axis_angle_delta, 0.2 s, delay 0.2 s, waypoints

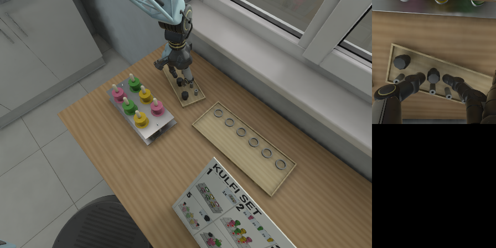R 810 -244 54, 0 1 -100, 56 83 0, 37, tips 0 -31 176, 30 125 157, 0 29 178, -30 124 157. Base. Camera 304 -419 689, 42 13 -90, 26 -97 -2

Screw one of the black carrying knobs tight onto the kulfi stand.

position: 0.0 0.0 -0.7; rotation: -0.42 -0.16 0.89 0.8; gripper: 2.6; thumb: 0.0 0.6 0.0; index: 0.0 0.0 0.0; middle: 0.0 -0.6 0.0; ring: 0.0 0.0 0.0
base: 0.0 0.0 0.1
